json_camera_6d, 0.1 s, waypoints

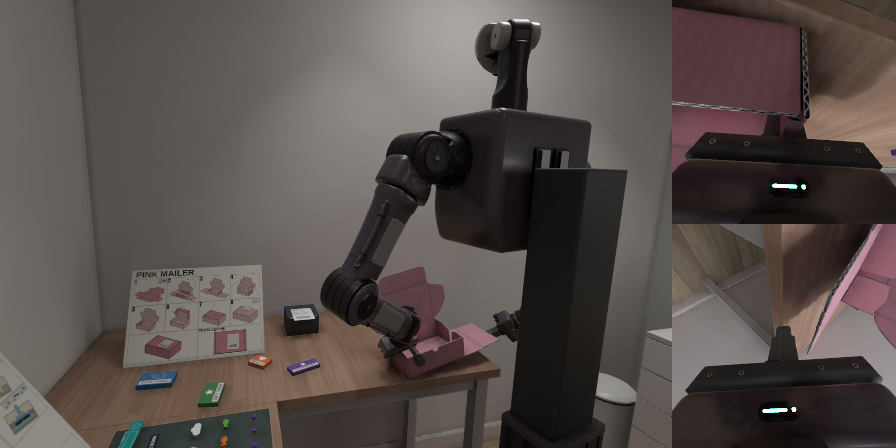R 520 400 1211, -73 54 42, -68 -63 -37, 0. L 181 423 1097, -6 71 70, -92 24 -32, 9. Base. Camera 602, 2 -99 -15
{"right": {"position": [0.520, 0.400, 1.211], "rotation": [-0.066, 0.553, -0.831, -0.679, -0.635, -0.369], "gripper": 0.000}, "left": {"position": [0.181, 0.423, 1.097], "rotation": [0.394, 0.662, -0.637, -0.917, 0.239, -0.319], "gripper": 0.009}, "base": [0.000, 0.000, 0.000]}

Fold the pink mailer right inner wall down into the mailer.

{"right": {"position": [0.501, 0.400, 1.213], "rotation": [-0.065, 0.580, -0.812, -0.691, -0.613, -0.383], "gripper": 0.000}, "left": {"position": [0.182, 0.424, 1.099], "rotation": [0.380, 0.676, -0.632, -0.920, 0.206, -0.332], "gripper": 0.007}, "base": [0.000, 0.000, 0.000]}
